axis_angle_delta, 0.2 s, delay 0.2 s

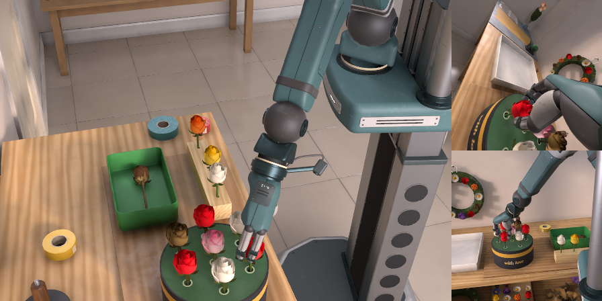R 382 518 175, 15 -2 -99, 38 93 4, 32, tips 14 20 124, 21 69 125, 4 67 125. Camera 475 1216 947, -5 -79 -62, -100 5 1

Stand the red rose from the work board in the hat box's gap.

position: 0.0 0.0 0.2; rotation: -0.13 -0.93 -0.36 0.1; gripper: 3.1; thumb: 0.0 0.0 0.0; middle: 0.0 -0.1 0.0
